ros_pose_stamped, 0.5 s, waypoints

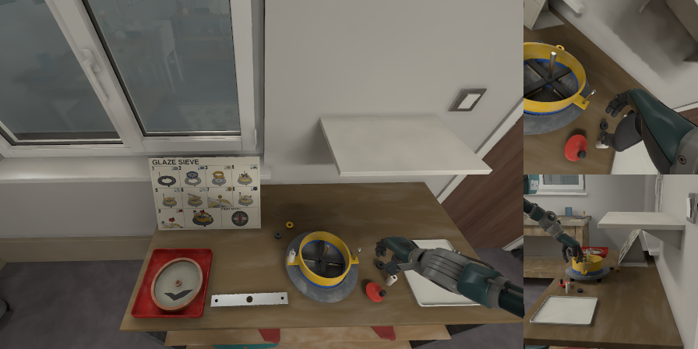R 411 -396 147, 0 0 -100, 100 -2 0, 36, tips 15 21 124, 24 72 125, 7 72 125, -10 40 66, -21 39 60. Base. Camera 133 -10 820, 71 -3 -71, -4 -100 0
pose: {position: {x: 0.4108, y: -0.3963, z: 0.1467}, orientation: {x: 0.713, y: 0.702, z: -0.001, w: 0.002}}
gripper: {position: 0.0361}
thumb: {thumb_x: 0.0150, thumb_y: 0.0211, thumb_z: 0.1241}
index: {index_x: 0.0238, index_y: 0.0721, index_z: 0.1253}
middle: {middle_x: 0.0066, middle_y: 0.0723, middle_z: 0.1253}
ring: {ring_x: -0.0100, ring_y: 0.0403, ring_z: 0.0661}
little: {little_x: -0.0211, little_y: 0.0391, little_z: 0.0600}
base: {forward: 0.0000, left: 0.0000, turn_left: 0.000}

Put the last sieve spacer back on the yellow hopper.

pose: {position: {x: 0.3982, y: -0.4597, z: 0.0785}, orientation: {x: 0.713, y: 0.701, z: -0.002, w: 0.003}}
gripper: {position: 0.0359}
thumb: {thumb_x: 0.0148, thumb_y: 0.0213, thumb_z: 0.1241}
index: {index_x: 0.0238, index_y: 0.0719, index_z: 0.1253}
middle: {middle_x: 0.0065, middle_y: 0.0717, middle_z: 0.1253}
ring: {ring_x: -0.0100, ring_y: 0.0404, ring_z: 0.0662}
little: {little_x: -0.0211, little_y: 0.0391, little_z: 0.0593}
base: {forward: 0.0001, left: -0.0001, turn_left: 0.000}
